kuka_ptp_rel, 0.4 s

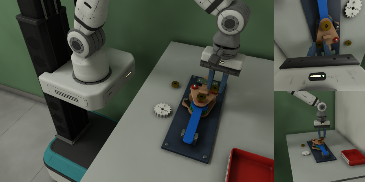R joints 1 20 104 0 56 90, 562 -12 83, 0 0 -100, -100 2 0, 25. Torso joints 350. Base. Camera 629 -633 562, -37 66 -65, 88 48 -1

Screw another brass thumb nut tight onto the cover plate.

PTP_REL {A1 -0.14, A2 -0.05, A3 0.11, A4 -0.35, A5 -0.21, A6 33.80}
GRIP(0.0)
